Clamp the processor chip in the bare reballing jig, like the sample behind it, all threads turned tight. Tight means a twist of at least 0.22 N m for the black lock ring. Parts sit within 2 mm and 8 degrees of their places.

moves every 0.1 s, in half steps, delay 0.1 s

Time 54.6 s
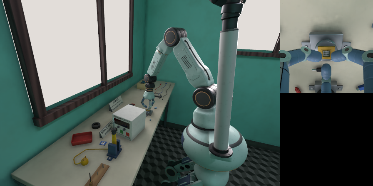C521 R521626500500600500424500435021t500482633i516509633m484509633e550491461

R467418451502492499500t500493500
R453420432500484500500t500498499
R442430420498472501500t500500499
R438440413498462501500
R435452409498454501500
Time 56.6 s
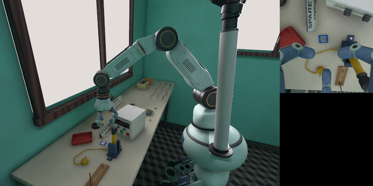C521 R453609409501600500573500432044t500470633i526515633m474515633e526498420

R491610498499454502500
R503592512499464502500
R508564514499476502500
R504540509501486502500
R501520504500494500500
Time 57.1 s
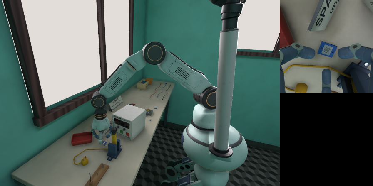C521 R451634407500600500593500464044t500470633i526515633m474515633e515512418

R502508501500498500500
R501500502
hold
hold
R500502500
R500506500
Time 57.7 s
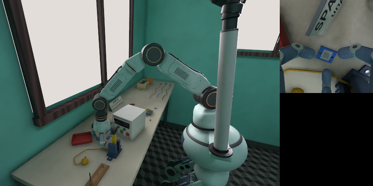C521 R451636408500600500594500467044t500470633i526515633m474515633e514513418

R500508500
R500508500
R500508500
R500510500t500506500i495497500m505497500
R500510500
